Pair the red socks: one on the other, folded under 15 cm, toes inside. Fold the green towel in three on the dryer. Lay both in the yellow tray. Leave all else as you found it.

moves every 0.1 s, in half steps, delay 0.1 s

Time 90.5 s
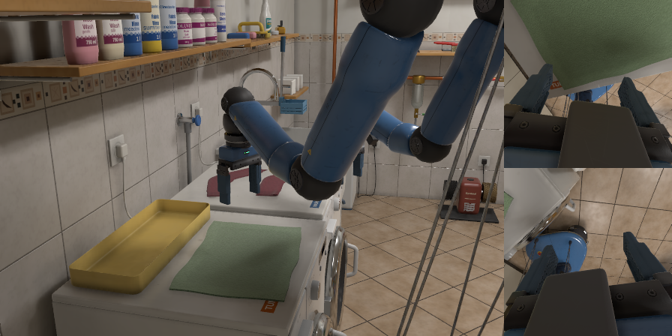C516 R574613627500600500568500573094e610567557 L493598549500600500568500574094e532563483

hold
B500499500
B501495502
B503489504
B504483505
B505478506
L503500505 B507474508
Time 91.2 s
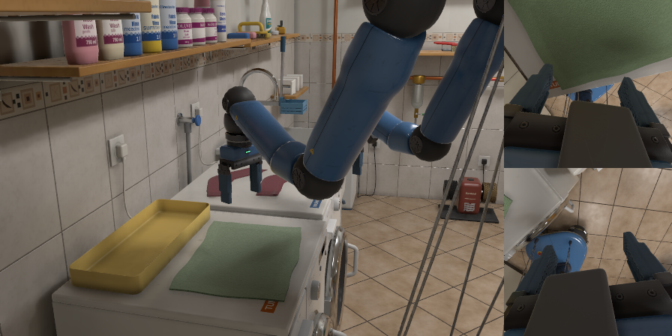C516 R574612630500600500567500574094e612567561 L494598551500600500567500574094e534563486

B508469510
B509464511
B510460513
R502500501 B511456514
B512452515
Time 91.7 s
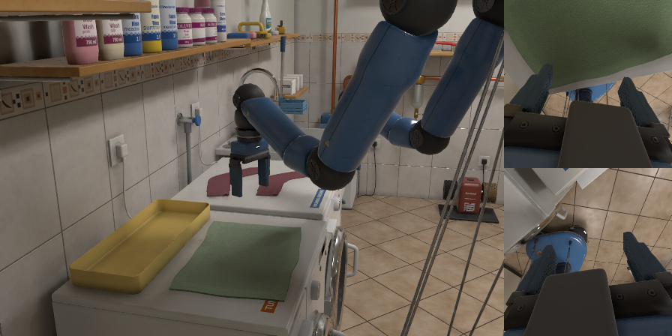C516 R577613646500600500564500577094e617567578 L500598564500600500564500577094e542563500

B513449516
B515445518
B515441519
B516439519
B516437520
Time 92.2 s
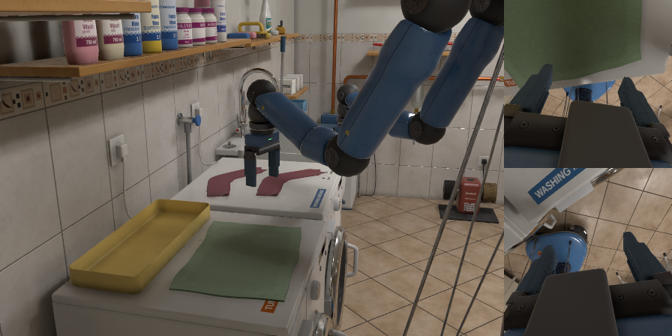C516 R579612671500600500559500581094e624567606 L508598584500600500559500581094e554563523

B517435521
B518433521
B518432522
B518431522
B518430522
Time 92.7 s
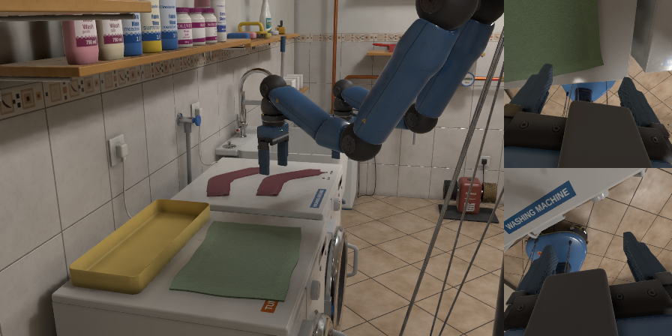C516 R580613702500600500552500585094e630567641 L517598610500600500552500585094e567563553

B518430522
B518431522
B518432522
B518433522
B517434521
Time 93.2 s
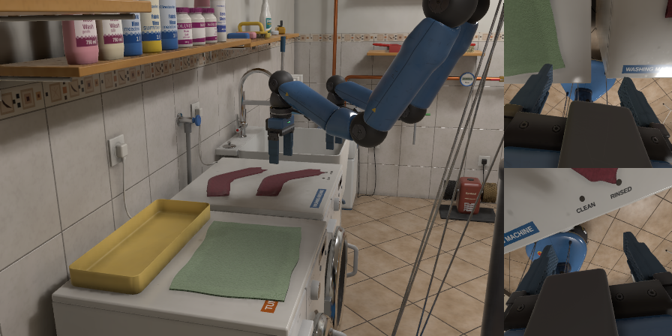C516 R579613735500600500544500590094e633567678 L523598638500600500544500590094e578563585

B517436520
B516438520
B515441519
B514444518
B514447517
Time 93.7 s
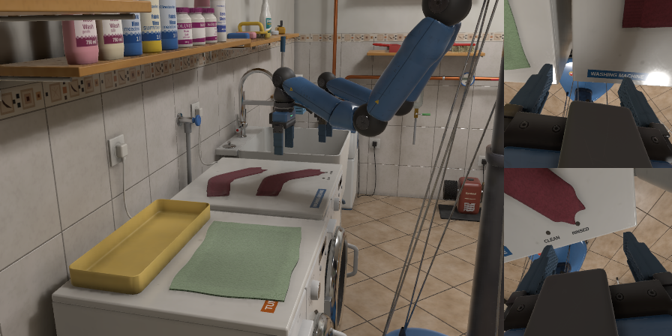C516 R574613765500600500537500593094e633567712 L527598663500600500537500593094e586563615

B513450516
B512454514
B510458513
B509463512
B508467510
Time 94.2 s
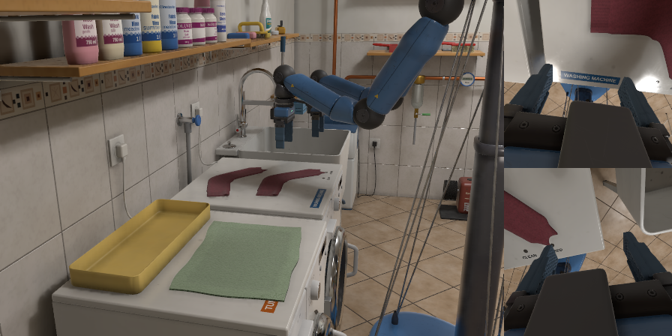C516 R569613787500600500532500595094e631567738 L528598683500600500532500595094e590563639

B507472509
B506477507
B505482506
B503487504
B502492503
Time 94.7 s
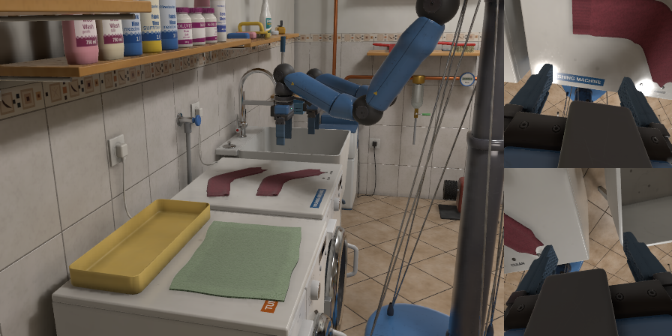C516 R566613800500600500528500596094e629567752 L528598694500600500528500596094e592563651

hold
hold
R497496495 L498498496
R486492489501504502500 L488496497501498502500
R471486481503510501494 L474494501501496506494
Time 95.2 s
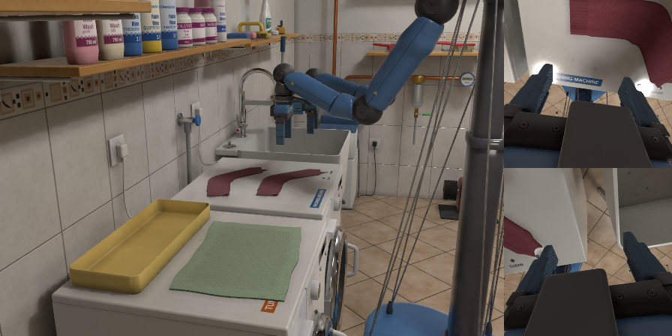C516 R565612800500600500528500596094e629567754 L528598695500600500528500596094e592563653

R448476469504516503500 L453490504501494511500
R427468457504522505490 L435484502500490513490
R418464448504524505500 L429482500501488515500
R417462446504524505492 L428484499501490517496
R419460446504524505500 L428482499501490517500
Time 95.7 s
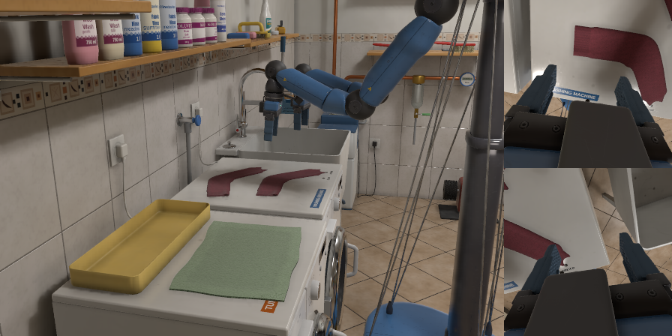C516 R550606791497600504544498590084e620563752 L514594695490600500521502598084e585559655

R419460446503524507496 L429482500501490517495
R420462447503526507500 L430482502504490518500
R421464449503526507496 L430482502504490518496
R420462447503524507500 L429482500503490516500
R420462447503524507496 L428482501503490516496
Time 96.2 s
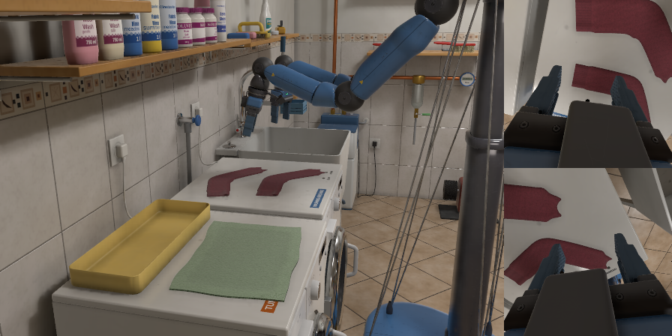C516 R527595776494599509564497577071e605554748 L494590695474597500511502599071e577552657

R420462447503524507500 L429482500503490516500
R423464450503522507500 L434482500503490516500
R442470461503518505500 L450486502504492514500
R465480477500512504500 L469490499502496508500
R484490490 L487494500500498504500
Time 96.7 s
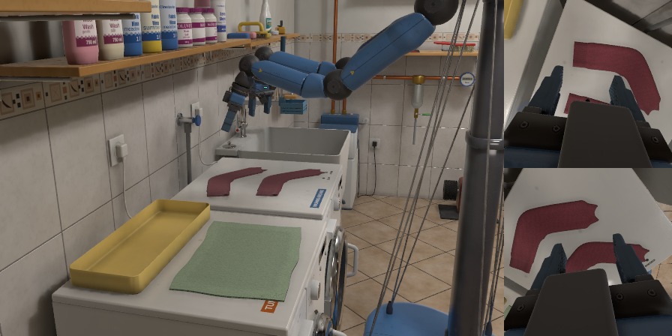C516 R507586763491599514578499562067e590540742 L477586696462592500502500600067e569544659

R496496497501500502497 L497496504501500502497
R502500499500500500500
hold
hold
L501500497
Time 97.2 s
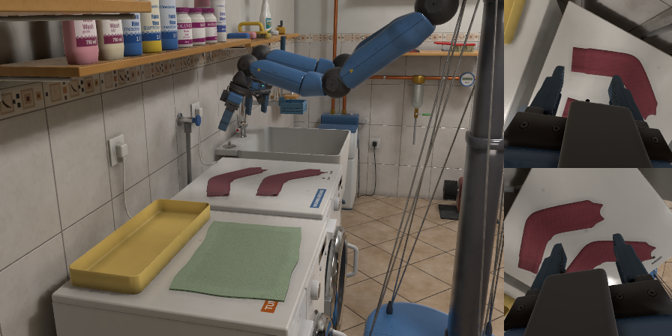C516 R504584761490598514581500559067e588538741 L474585696459591500501500600064e568542660

hold
hold
R501498502
hold
hold
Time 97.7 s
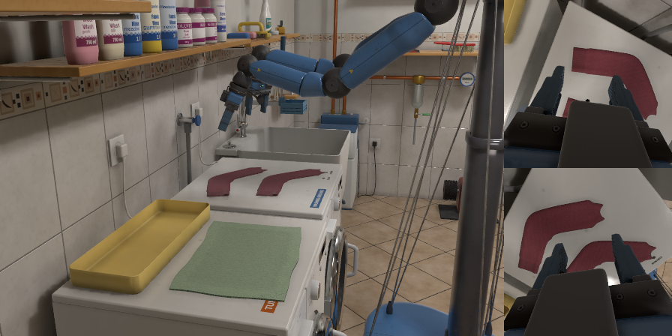C516 R504585761490598514581500559064e588538741 L474585696460591501501500600064e568543659

hold
R500506500e502508499 L500506500e500506500
R502516499e502518499 L500516500e500516500
R502528499e502530499 L500526500e500528500
R500538500e500538500 L500536500e500538500
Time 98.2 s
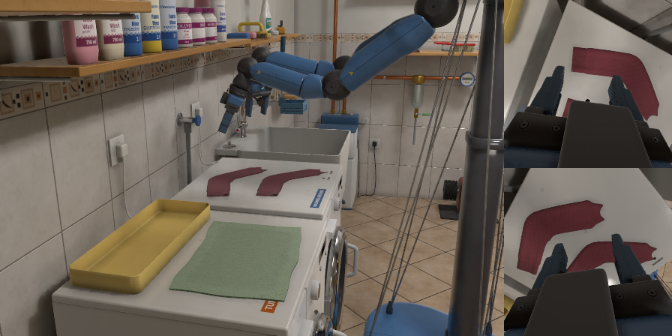C516 R504587761490598514581500559064e588540741 L474588696460591501501500600064e568544659

R500546500e500542500 L500546500e502544499
R500550500e502542499 L500552500e502544499
R500546500e502542499 L500546500e502542499
R500542500e500542500 L502542499e500542500
R500540500e500542500 L502540499e500542500
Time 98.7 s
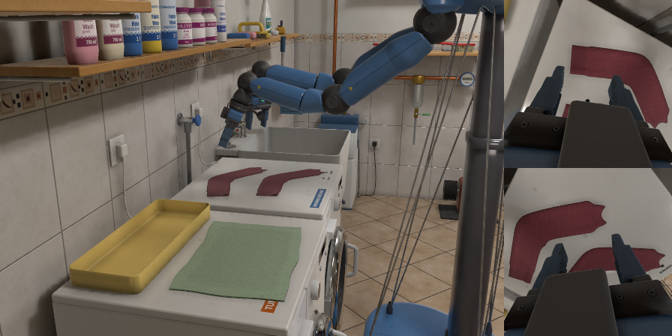C516 R503600761490598514581500559064e588551741 L474601696460591501501500600064e568556659

R502540499e500542500 L502540499e500542500
R502540499e502542499 L500540500e500540500
R500540500e500542500 L500540500e500540500
R500540500e500542500 L500540500e500542500
R500538500e500542500 L500538500e500542500
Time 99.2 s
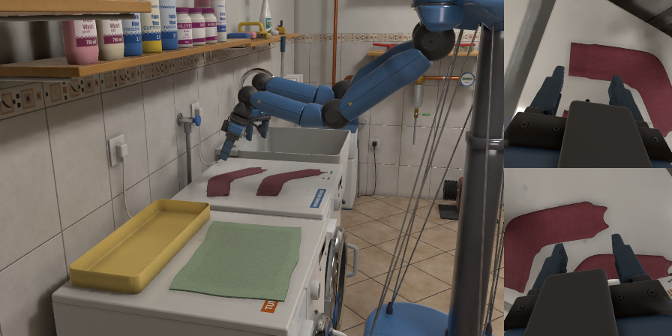C516 R503612761490598514581500559064e588563741 L474613696460591500501500600064e568567659

R502540499e500542500 L500540500e500542500
R500540500e500542500 L503540501e500542500
R500542500e500542500 L503540501e502542499
R500540500e500542500 L500542500e500542500
R502538499e500544500 L500538500e500542500
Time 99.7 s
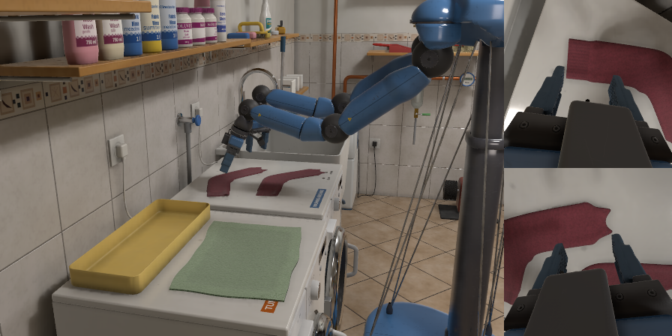C516 R503624761490598514581500559064e588575741 L474624696460591501501500600064e568579659

R502532499e500542500 L500530500e500542500
R500520500e500530500 L500520500e500530500
R500506500 L500508500
hold
hold
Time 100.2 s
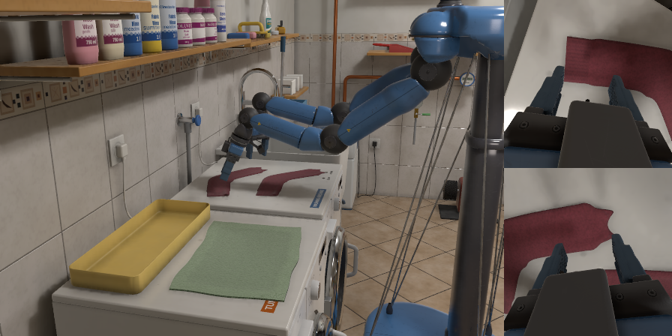C516 R503630761490598514581500559064e588583741 L474630696460591501501500600064e568588660

hold
R500502500
L500502500
R498508501 L497508499
R497516504 L493514499500498500500
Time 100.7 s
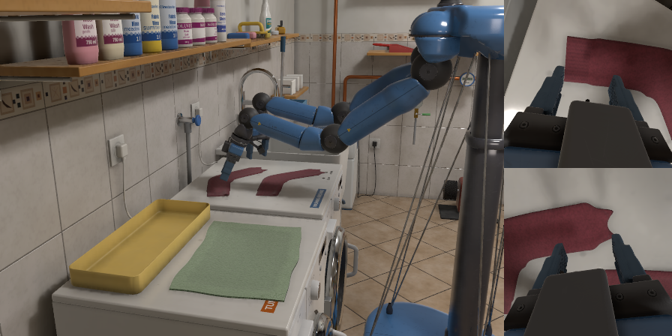C516 R503630761490598514581500559064e588583741 L474631696460591500501500600064e568588659

R494528505 L486526498
R490540507500498500500 L479536499
R491544509 L478538500
R493540508 L482536500500498500500
R495534504 L488530499
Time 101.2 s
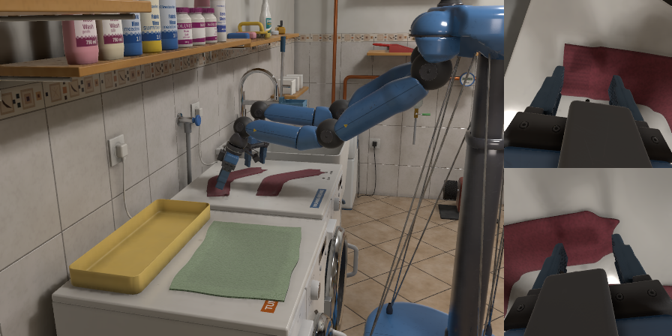C516 R501640763490599514580500560064e586581742 L469639695460592500499500600064e565584660

R496526502 L493526499
R498516501 L496516500
R500508500 L500508500
R500504500 L500504500
hold
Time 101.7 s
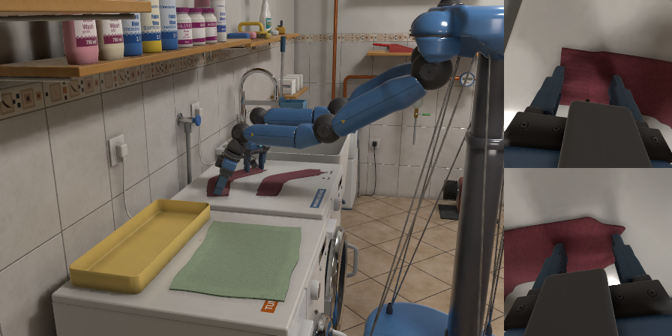C516 R501645763490598514580500560064e585579743 L467644695460591500499500600064e562579661

hold
R496504497500498500490 L500506504500500500490
R493506494500498500490 L500506509500500500490
R492506493500500500490 L502508513500500500490
R490506494 L502508513500500500490
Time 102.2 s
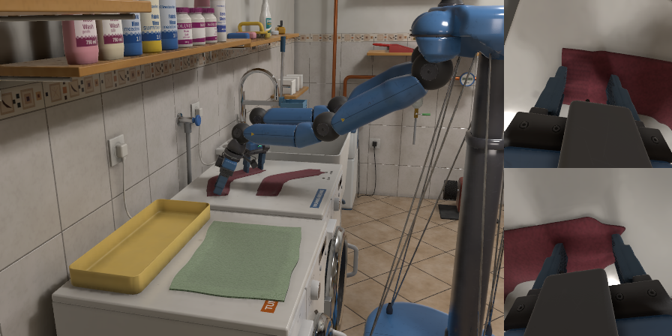C516 R500645763489598514580500560059e584578743 L467644697459591499499500600054e562578662

R490506494500500500490 L502506513500500500490
R490506494500500500490 L500508513500500500490
R494506496501500497490 L499508507501500497490
R496506497502500499490 L501508502501500497490
R500506500500500500490 L500506500500500500490
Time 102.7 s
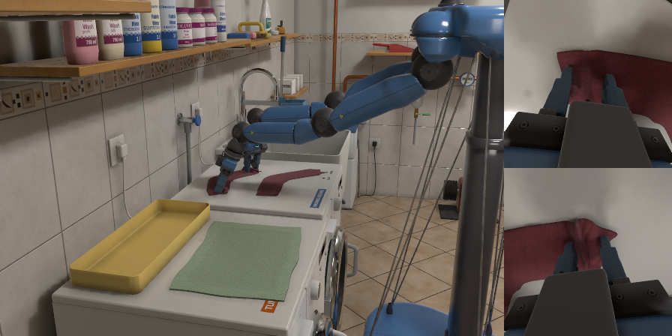C516 R498645761489598514580500560034e581573742 L467644699459591499499500600044e561575664

R500506500500500500490 L501506502500500500490
R501506502500500500490 L501508502499500498490
R501506502500500500490 L502508499499500498490
R501506502499500498493 L502506499502500499490
R500506500501500497493 L502506499502500499490
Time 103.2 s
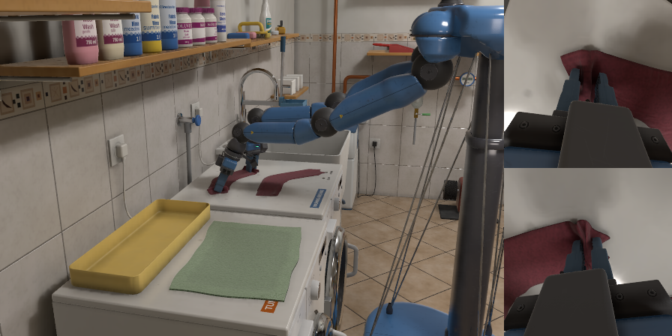C516 R498645761489598514580501560014e582574742 L467644699459591499499501600025e561575664

L500508500500500500490
R501506502500500500500 L500508500499500498493
R501506502 L502508499499500498493
hold
hold
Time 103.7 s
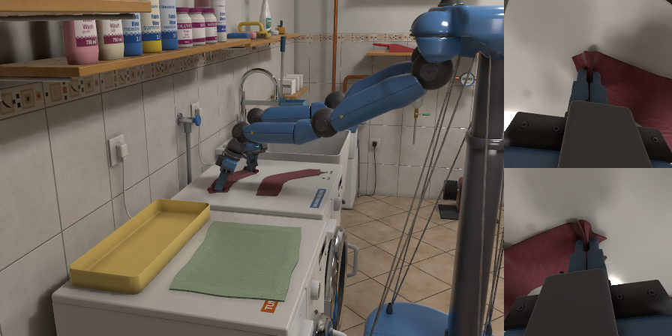C516 R498645761489598514580500560006e582573742 L467644699459591499498500600007e561575664

hold
R505494502 L504496500
R510480502502502499500 L509484505501502497500
R519458502504502500500 L518460509500504496495
R529436501505502502500 L526436512499504494500
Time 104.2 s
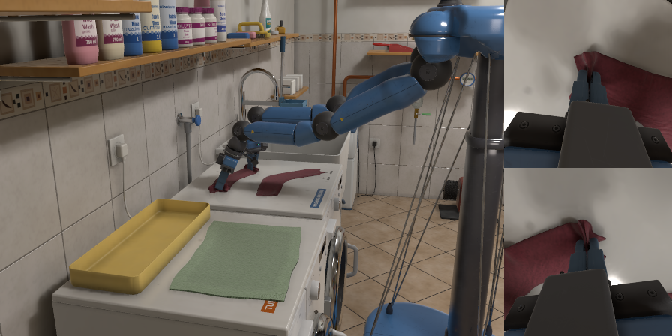C516 R499642761490598515580500559006e584577742 L468642700460592500500500600006e562578663

R545426501506504504500 L539428517498504492500
R558426501508506503500 L550428525499504489500
R574442502511508504500 L564444536500508487500
R588462503513510505500 L573462543499510485500
R595480504513512505500 L581480544499510483500
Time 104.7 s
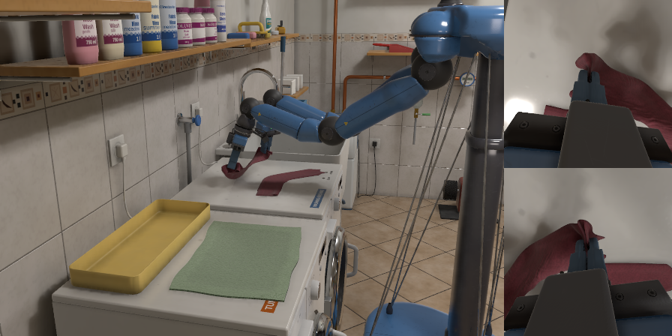C516 R512625762487597521583499556006e595593739 L480625706468595502504500600004e567582665

R595490504513512505500 L581492541499510480500
R590502497512510506500 L577502527499510485500
R581514488510508506500 L568514508499510489500
R568530479505508502500 L556530482501508493500
R556540473502508499500 L546540467500506496500
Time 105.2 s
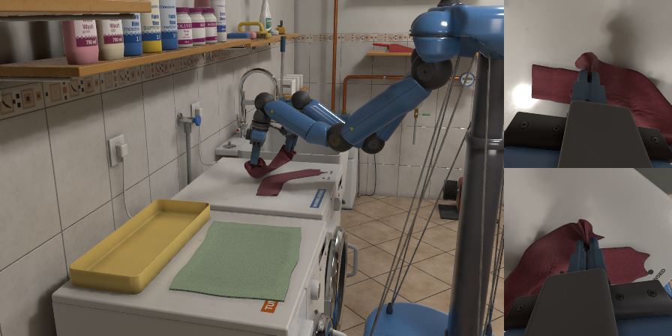C516 R537624761483593533588499548006e616609735 L501624714481598503514500599004e574589668

R545542474500506500500 L536546463499506498500
R537544476498504501500 L528544467498504501500
R533542480498504501500 L525542473498504501500
R528538484 L523540478
R524536486500502500500 L519538480500502500500
